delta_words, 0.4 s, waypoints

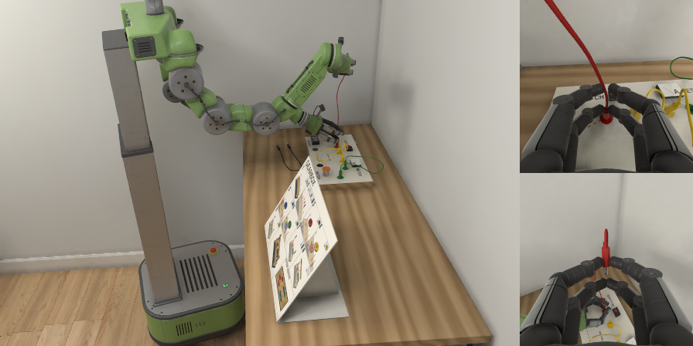R 296 598 1757, 34 47 81, 92 0 -39, 6, tips 18 -11 145, 18 11 146, -18 5 145, -18 -6 145. L 289 894 1773, 87 48 -6, -7 1 -100, 3, tips 19 10 147, 18 -10 147, -18 -10 146, -18 10 146. Base. Camera 980, -2 51 86, 100 5 0

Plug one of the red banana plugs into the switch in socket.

R right 1 down 1 close 6t500509496i500485493m500487493r500514493 L left 2 down 12 away 1 tipaway 0t500500500i500500501m500502499r500497499 B500500500
